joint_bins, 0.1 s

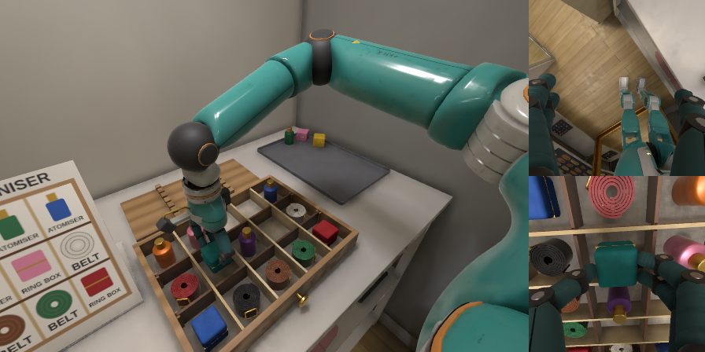R joints 88 73 -86 108 93 -74 98, 438 -267 924, 1 -1 -100, 70 -71 2, 41, tips 0 -29 145, 12 29 146, -12 29 146. L joints 101 65 -78 99 -75 90 -35, 465 201 1062, 1 0 -100, 0 -100 0, 126, tips 0 75 145, 12 -74 147, -12 -74 147. Torso joints 486. Base. Camera 307 32 1323, 7 -81 -58, -100 -8 -2

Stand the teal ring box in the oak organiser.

125 126 127 127 125 131 129 53 128 128 128 128 128 128 128 128 128 128 128 128 128 128 128 128 255 128 128 128 128 128 128 128 128 128 128 128 128 128
